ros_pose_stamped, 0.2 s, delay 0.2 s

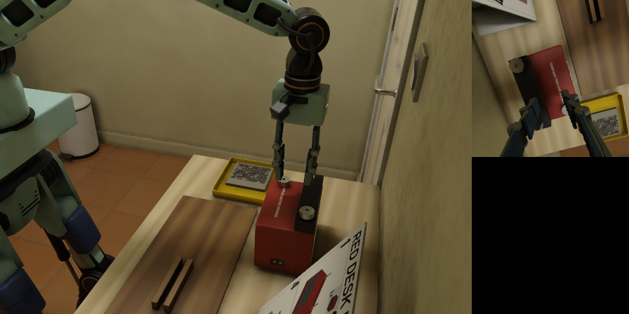R 660 84 195, 0 0 -100, -100 3 0, 45. Base. Camera 745 -616 660, -24 81 -53, 96 29 0
pose: {position: {x: 0.6599, y: 0.0842, z: 0.1946}, orientation: {x: -0.696, y: 0.718, z: -0.001, w: 0.001}}
gripper: {position: 0.0452}
base: {forward: 0.0000, left: 0.0000, turn_left: 0.000}

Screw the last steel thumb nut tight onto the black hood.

pose: {position: {x: 0.6486, y: 0.1042, z: 0.1935}, orientation: {x: -0.915, y: 0.404, z: 0.003, w: 0.000}}
base: {forward: -0.0001, left: -0.0001, turn_left: 0.000}
